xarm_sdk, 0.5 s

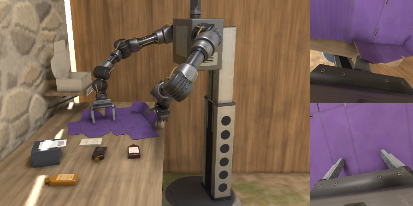R 593 -57 17, -3 34 -94, 100 8 0, 110. L 297 122 30, 4 -50 -87, 7 -86 50, 0. Base. Camera 654 1681 617, -20 -94 -28, -98 22 -2
right.set_servo_cartesian([593.0, -57.2, 17.2, 180.0, -19.7, 94.9])
right.set_gripper_position(850)
left.set_servo_cartesian([297.0, 122.3, 29.7, 150.0, 0.2, 4.8])
left.set_gripper_position(0)
base.move(0.0, 0.0, 0.0)

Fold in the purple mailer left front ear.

right.set_servo_cartesian([593.0, -56.9, 6.3, 180.0, -19.7, 94.8])
left.set_servo_cartesian([342.0, 107.8, 55.5, 150.0, 0.3, 4.9])
